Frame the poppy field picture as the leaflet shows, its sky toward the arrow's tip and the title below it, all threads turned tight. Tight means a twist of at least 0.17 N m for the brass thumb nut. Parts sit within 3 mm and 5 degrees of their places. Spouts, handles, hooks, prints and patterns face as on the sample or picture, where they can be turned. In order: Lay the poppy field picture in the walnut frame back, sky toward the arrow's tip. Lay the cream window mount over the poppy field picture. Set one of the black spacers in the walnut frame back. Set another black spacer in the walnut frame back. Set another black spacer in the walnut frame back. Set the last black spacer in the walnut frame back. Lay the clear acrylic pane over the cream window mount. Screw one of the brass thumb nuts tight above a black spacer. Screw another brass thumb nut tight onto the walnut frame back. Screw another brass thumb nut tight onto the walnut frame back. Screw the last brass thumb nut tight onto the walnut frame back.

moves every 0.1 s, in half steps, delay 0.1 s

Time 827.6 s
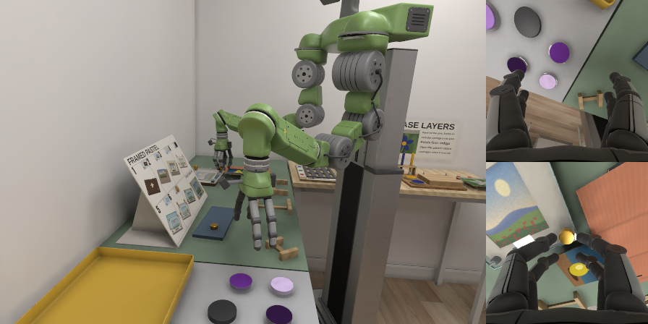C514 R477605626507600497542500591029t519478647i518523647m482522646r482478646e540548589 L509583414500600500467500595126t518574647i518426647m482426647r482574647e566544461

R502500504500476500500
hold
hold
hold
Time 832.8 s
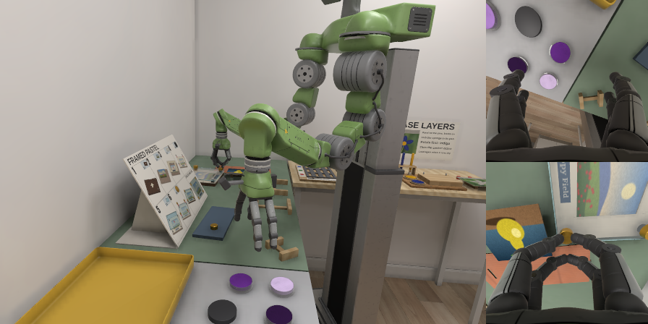C514 R474605632502600507403500526009t517488645i518513645m482505642r482495642e538560590 L509584413500600500467500595126t518574647i518426647m482426647r482574647e566544461

R513520499501558498500
R509520501501534498500
hold
R506520502502508497500
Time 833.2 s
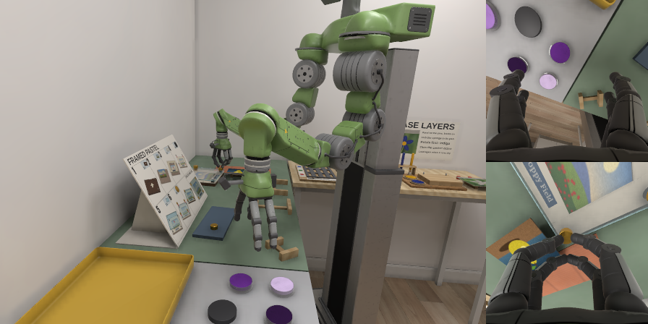C514 R475605631503600506418499557009t516488645i518513645m482505642r482495642e538561590 L509584414500600500467500595126t518574647i518426647m482426647r482574647e566544461

hold
hold
R507520500499514497500
R509520501499526497500
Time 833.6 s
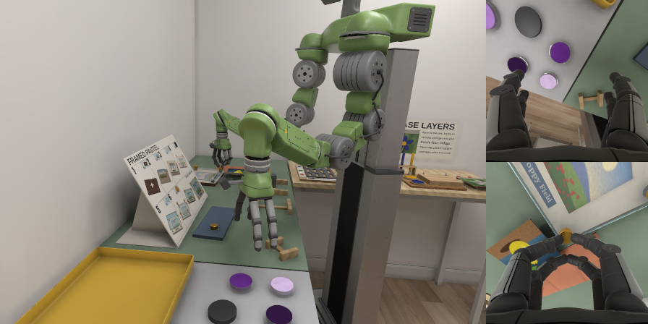C514 R475605631503600506418499558009t516488645i518513645m482505642r482495642e538561590 L509584414500600500467500595126t518574647i518426647m482426647r482574647e566544461

R510520499499538497500
R509520497500540496500
R509520497500530496500
R508520498502518497500
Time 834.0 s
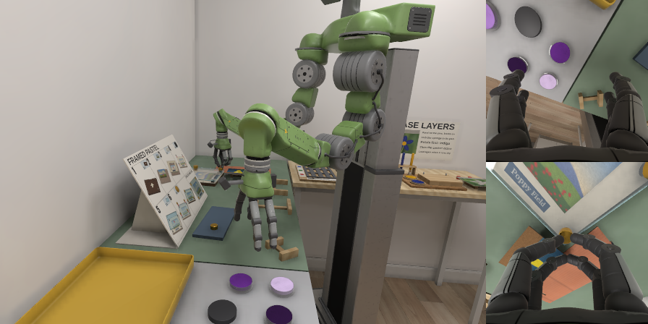C514 R476604631504600505434499575008t516489645i518513645m482505642r482495642e537561591 L509584414500600500467500595126t518574647i518426647m482426647r482574647e566544461

hold
R506520499499506497500
hold
hold
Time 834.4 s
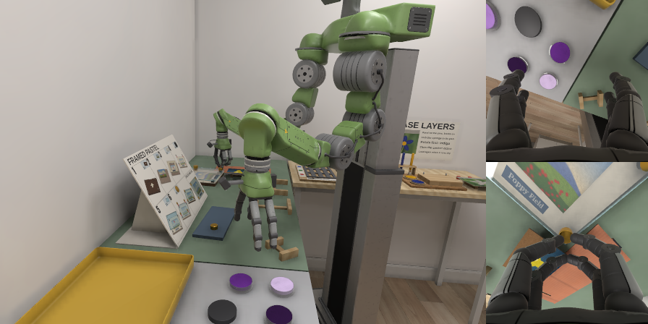C514 R476605631504600504437499578008t516489645i518513645m482505642r482495642e538561590 L509584414500600500467500595126t518574647i518426647m482426647r482574647e566544461

R506514499i500468482m500479487
R506510499t502515493i500476488m500486493r500514493
R506506499t502501499i500494498m500504501r500496501
R506504499t502490502i500508502m500516505r500484505
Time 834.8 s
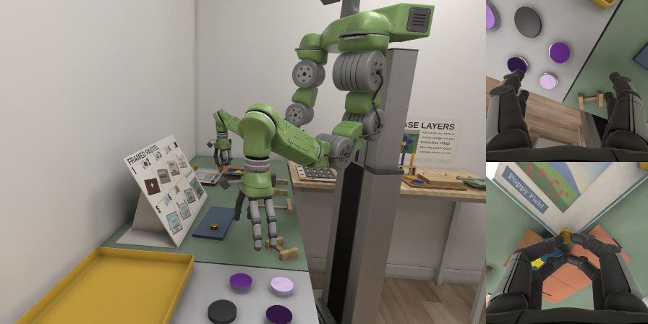C514 R476604631505600504437500578009t516488645i518513645m482505642r482495642e538561591 L509584414500600500467500595126t518574647i518426647m482426647r482574647e566544461

R506502499t502488502i500510502m500517504r500483504
R506502499501502498500t502487502i500512502m500513503
Rt502491502i500507501r500494501
Rt501499500i500502500
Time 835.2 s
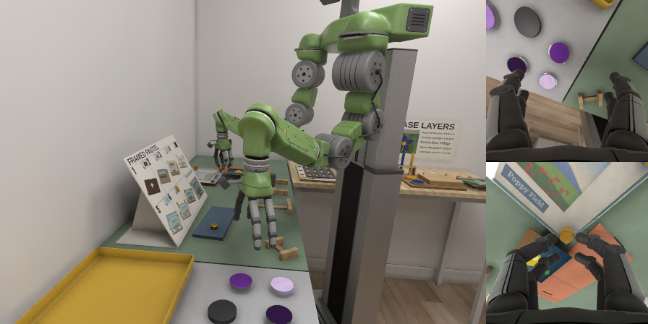C514 R477605631506600504438500579030t518476646i518522647m482521646r482479646e538561590 L509583414500600500467500595126t518574647i518426647m482426647r482574647e566544461

R501496498t500502500
R501480498500498500500i500499500
R501462491500494500500t499499500i500501500m500502500r500498500
R501452465498474499500
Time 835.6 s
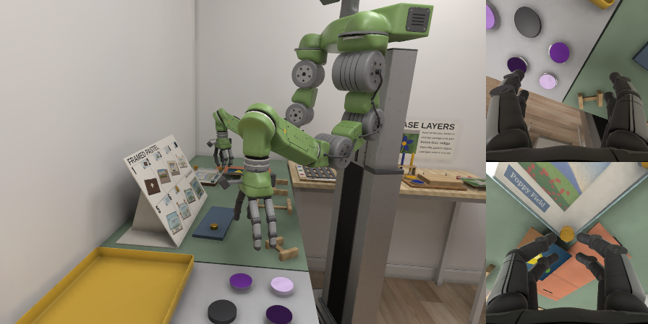C514 R477602631506600505438500578030t519477647i518523647m482522646r482478646e538561590 L509583414500600500467500595126t518574647i518426647m482426647r482574647e566544461

R503454433497450498500m500502500
R505472408494430498500
R505490392492418497500
R505502385491412496500
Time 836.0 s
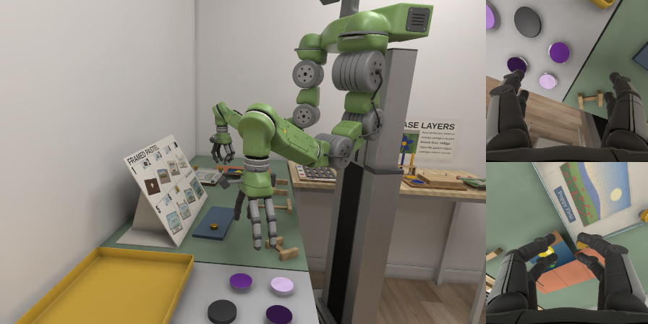C514 R477595616505600504413502549033t518475647i518524647m482524646r482476646e540558585 L509583414500600500467500595126t518574647i518426647m482426647r482574647e566544461

R503504385492412497500
R502504387492412497500
R503504385491412499500
R504504386491414499500
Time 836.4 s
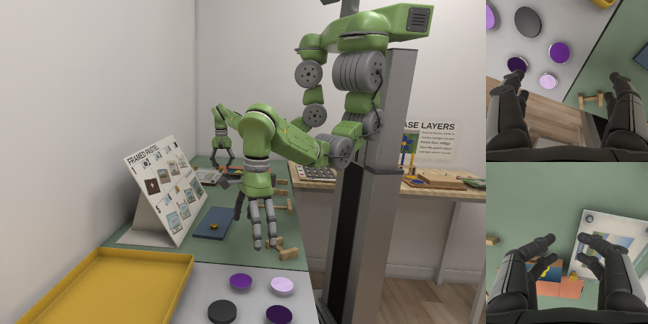C514 R478596592505600503401505488033t518475647i518524647m482524646r482476646e546557577 L509583414500600500467500595126t518574647i518426647m482426647r482574647e566544461

R503504388491414499500
R503504388491414499500
R503504388493414500500
R503504388493414500500
